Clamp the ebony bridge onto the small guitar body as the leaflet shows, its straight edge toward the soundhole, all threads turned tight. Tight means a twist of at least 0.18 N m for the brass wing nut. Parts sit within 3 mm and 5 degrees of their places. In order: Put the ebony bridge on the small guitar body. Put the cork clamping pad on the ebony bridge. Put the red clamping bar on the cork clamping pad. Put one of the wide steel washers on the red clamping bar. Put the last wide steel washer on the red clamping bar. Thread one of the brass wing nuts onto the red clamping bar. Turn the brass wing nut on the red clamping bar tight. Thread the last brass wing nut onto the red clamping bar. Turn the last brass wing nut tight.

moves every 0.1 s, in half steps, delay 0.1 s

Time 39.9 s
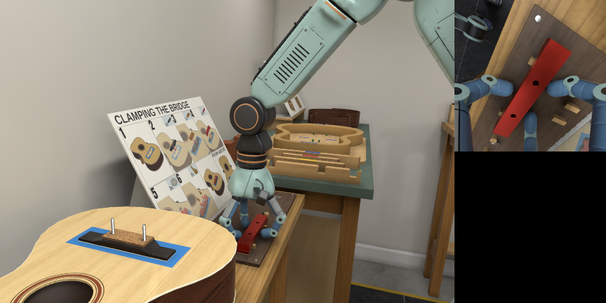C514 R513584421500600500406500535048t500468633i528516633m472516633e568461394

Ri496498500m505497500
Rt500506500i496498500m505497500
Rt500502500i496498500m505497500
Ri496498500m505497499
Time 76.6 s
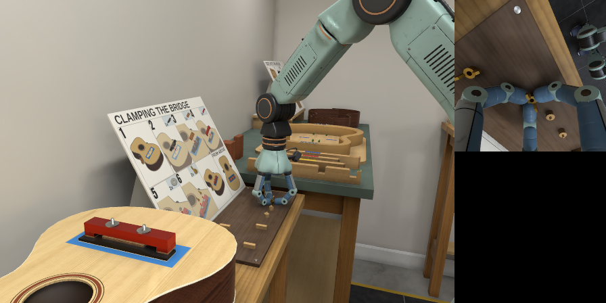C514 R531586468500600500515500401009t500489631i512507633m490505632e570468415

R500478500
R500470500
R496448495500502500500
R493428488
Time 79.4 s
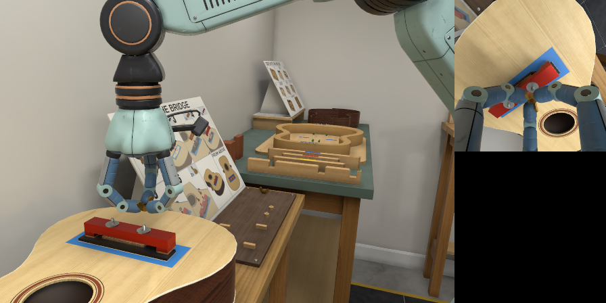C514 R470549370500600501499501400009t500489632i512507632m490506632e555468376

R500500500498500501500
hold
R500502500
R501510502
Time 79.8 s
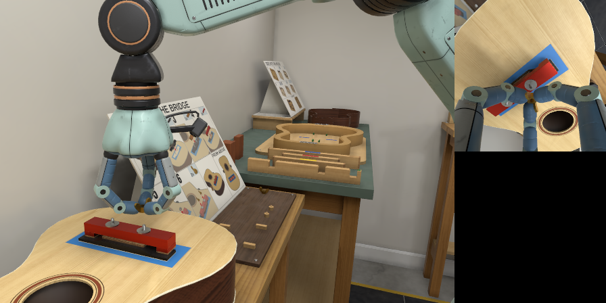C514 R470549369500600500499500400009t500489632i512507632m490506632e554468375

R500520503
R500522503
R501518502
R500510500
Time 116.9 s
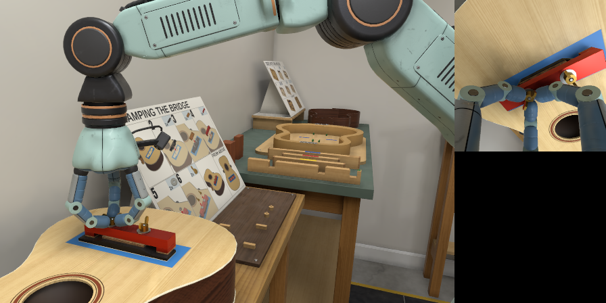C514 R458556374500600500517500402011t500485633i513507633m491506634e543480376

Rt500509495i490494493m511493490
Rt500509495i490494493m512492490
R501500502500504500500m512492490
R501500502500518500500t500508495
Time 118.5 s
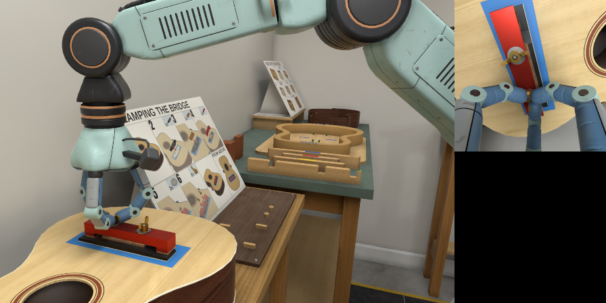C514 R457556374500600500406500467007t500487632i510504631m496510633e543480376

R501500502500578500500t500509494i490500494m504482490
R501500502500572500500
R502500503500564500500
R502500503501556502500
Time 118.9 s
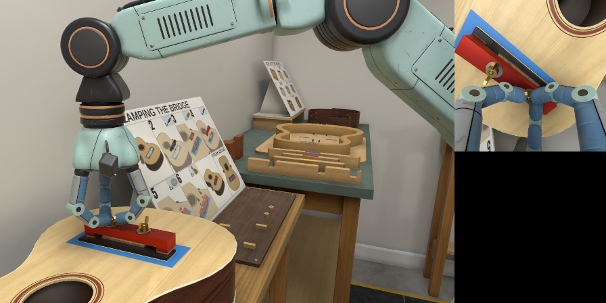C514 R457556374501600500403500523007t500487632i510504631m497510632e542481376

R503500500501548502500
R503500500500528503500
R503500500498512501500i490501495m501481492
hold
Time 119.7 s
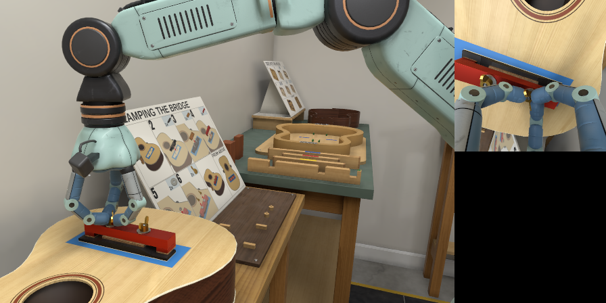C514 R457556374500600500412501547007t500486632i510505631m498511631e542480376

R500494500501426502500t500496500i504501500m497502500
R500490500500432500500t500494500i505502500m495503500
R500486500500448500500t500489501i510506501m484505501
R500482500500468500500t500492500i509506501m484503501
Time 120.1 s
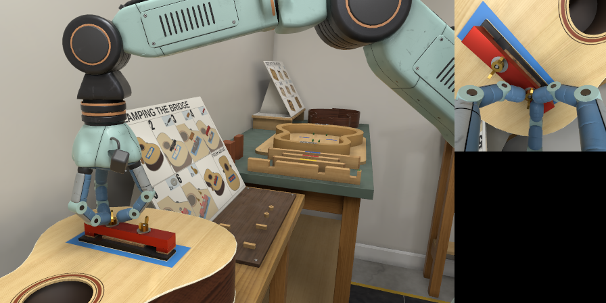C514 R457555374500600500400500499013t500483632i512506631m496512631e543480376

R500482500500484500500m487500501
Ri503502501
R500498500
Rm499499500
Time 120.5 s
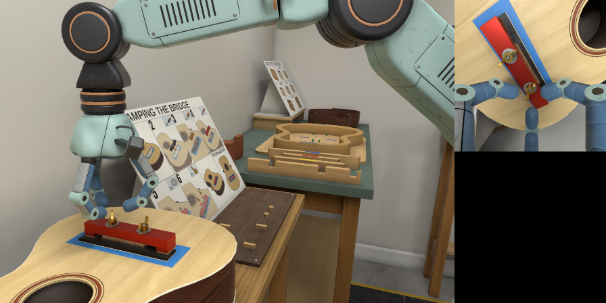C514 R457552374500600500401500483033t500475632i521512633m480513633e543479376

Rm499499500
R502496499
R505482494
R514462485
R529444472
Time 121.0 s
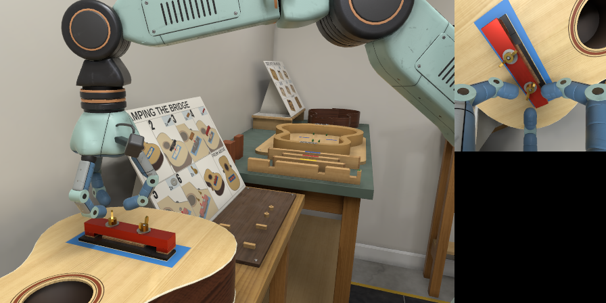C514 R458550374500600500401500483033t500475632i521512633m479512633e544479376

R540436461
R549434455
R553436451
R554436448
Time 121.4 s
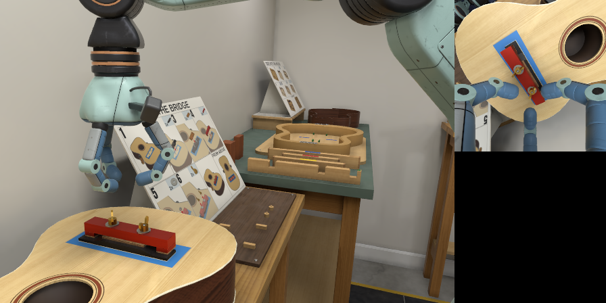C514 R466537366499600500401500483033t500475632i521512633m479512633e552470374

R551442451
R540454461
R530468473
R515484487
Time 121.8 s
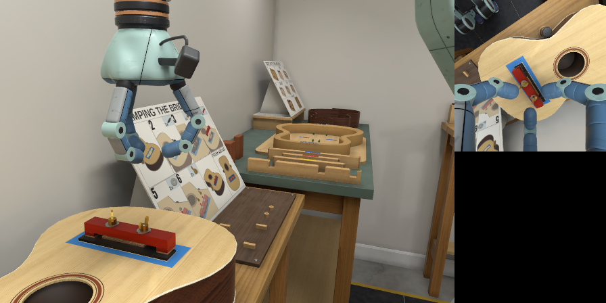C514 R477525356499600501401499483033t500475632i521512633m479512633e562462371

hold
R500500500
hold
hold
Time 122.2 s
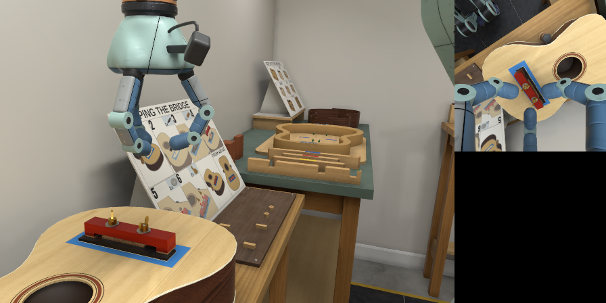C514 R478523354500600500401500483033t500475632i521512633m479512633e563461371

hold
hold
hold
hold
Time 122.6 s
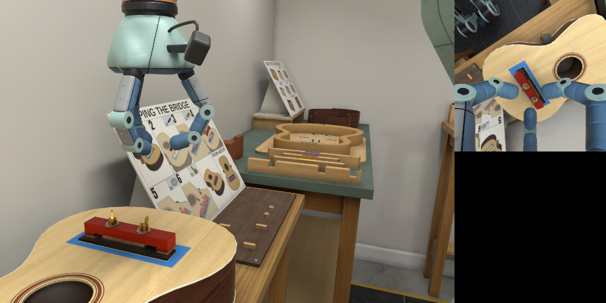C514 R479523354500600500401500483033t500475632i521512633m479512633e563461371

hold
hold
hold
hold
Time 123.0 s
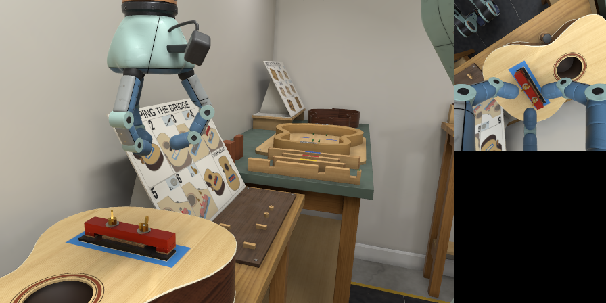C514 R479523354500600500401500483033t500475632i521512633m479512633e563461371

done
